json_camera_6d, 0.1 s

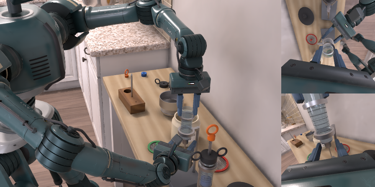R 142 155 1088, 48 -32 82, 88 24 -42, 46. L 140 52 1027, 1 87 50, -100 4 -6, 35. Base. Camera 847, 0 -86 -51
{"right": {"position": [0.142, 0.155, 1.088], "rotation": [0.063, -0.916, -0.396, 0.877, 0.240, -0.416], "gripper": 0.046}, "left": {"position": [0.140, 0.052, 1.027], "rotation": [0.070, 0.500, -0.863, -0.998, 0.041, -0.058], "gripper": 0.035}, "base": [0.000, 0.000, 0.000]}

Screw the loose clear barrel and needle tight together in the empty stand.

{"right": {"position": [0.142, 0.155, 1.088], "rotation": [0.063, -0.916, -0.396, 0.877, 0.240, -0.416], "gripper": 0.046}, "left": {"position": [0.140, 0.053, 1.027], "rotation": [0.069, 0.498, -0.864, -0.998, 0.039, -0.057], "gripper": 0.025}, "base": [0.000, 0.000, 0.000]}
